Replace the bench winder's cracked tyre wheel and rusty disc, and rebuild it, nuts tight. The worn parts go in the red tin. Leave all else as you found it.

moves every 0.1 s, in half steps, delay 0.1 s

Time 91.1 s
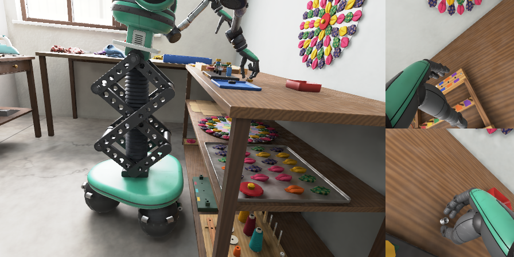C518 R571524549499600500600501508022t515528624i523566625m507565625r490540566l478539559e531448467 L550466647500600500400500491096t515512623i521394624m504394625r487393622l472396602e464473660

R500504500
hold
Rt500503500i500497500m500498500
Rt500505500i500495500m500496500
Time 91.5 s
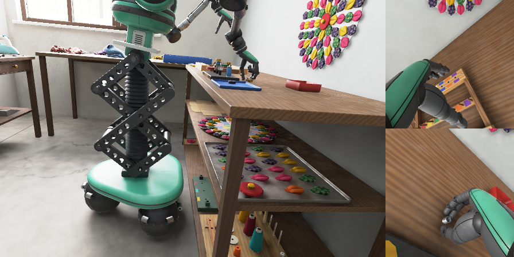C518 R571526549500600500600500508022t515528624i523566625m507565625r490540566l478539559e530449467 L550466647500600500400500491096t515512623i521394624m504394625r487393622l472396602e464473660

Rm500496500
Rt500504500i500495500m500495500
Rt500501500i500499500m500499500
Rt500506498i500497499m499498499r500501499l501500499
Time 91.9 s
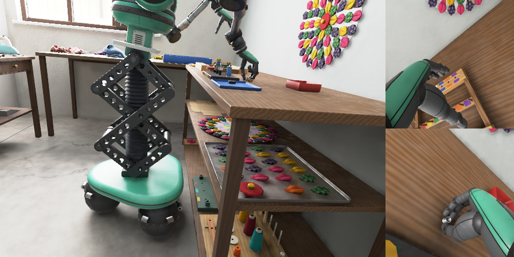C518 R571526549500600500600500508011t515534624i523560626m507560625r490540566l478539559e531449467 L550466647500600500400500491096t515512623i521394624m504394625r487393622l472396602e464473660

Rt500500499i500499500m499500500r500501500l501500500
Rt500504499i500497499m500498499r500500499
Rt501506499i500495499m500496499r500500497l500500498
Rt501508498
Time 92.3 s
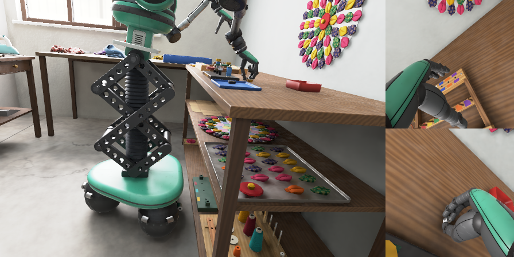C518 R571526549500600500600500508008t515536623i523558625m506559624r490540565l479539559e531449467 L550466647500600500400500491096t515512623i521394624m504394625r487393622l472396602e464473660

Rt501505498i499497499r500500497
Rt500505498i499497499m500497499r500500497l501500498
Rt500505499l501501498
Rt500506499r500500497l501501498
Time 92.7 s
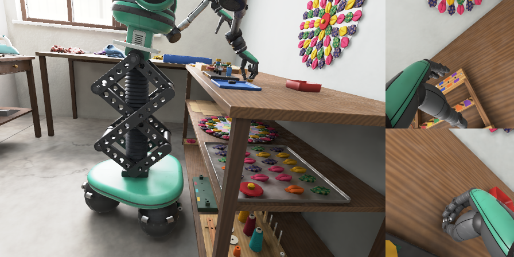C518 R571526549500600500600500508006t515537623i523557625m506558624r491540561l479540556e531449467 L550466647500600500400500491096t515512623i521394624m504394625r487393622l472396602e464473660

Ri499496499r500500497l500500498
R500498500l500500498
R500486500r499501497l500500498
R500474500
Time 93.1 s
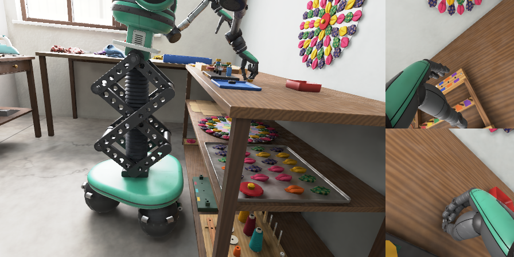C518 R571525549499600500600501508005t515537624i523557625m506558624r491540558l479540553e531449467 L550466647500600500400500491096t515512623i521394624m504394625r487393622l472396602e464473660

R500468500t501506498i500497499l500501498e500478496
R497466499
R493456499
R484446498r500502500
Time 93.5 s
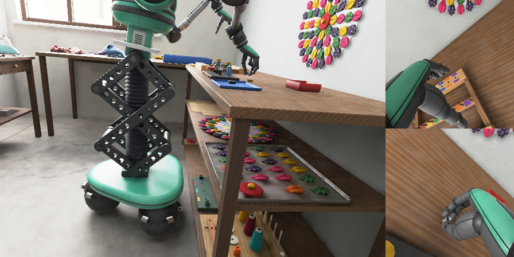C518 R571518549500600500600500508005t515537624i524557625m506558625r490541557l478541551e531445466 L550465647500600500400500491096t515512623i521394624m504394625r487393622l472396602e464473660

R460436498
R433432496e494464481
R414442493t501507498i499496499r500501499e494466481
R404456494m500497499e495476489
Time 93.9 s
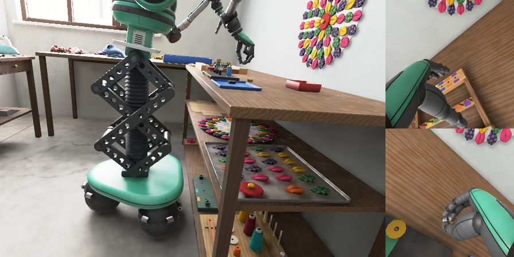C518 R561504549500600500600500508005t515537624i524557625m506558625r490543557l478541551e530439462 L550465647500600500400500491096t515512623i521394624m504394625r487393622l472396602e464473660

R397476494t501508498i499495499m500496499e498486496
R400490495i499495498l500501500e502492506
R420510497t500506498i499496498
R446522497t500504499i499497499m500498499
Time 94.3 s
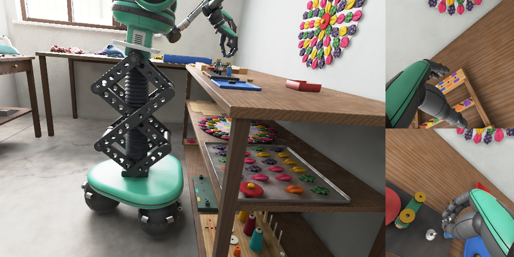C518 R539500547500600500600500508005t515537624i524557625m506558625r490543556l478542551e529436461 L550466647500600500400500491096t515512623i521394624m504394625r487393622l472396602e464473660

R473524499t500503499i499498500r500499501l501499501
R491520500t500502499i499499500m500499500r500499503l501499502
R498512501500498500500r500498504l501498503
Rt500502499i500499499r500499504l500499503
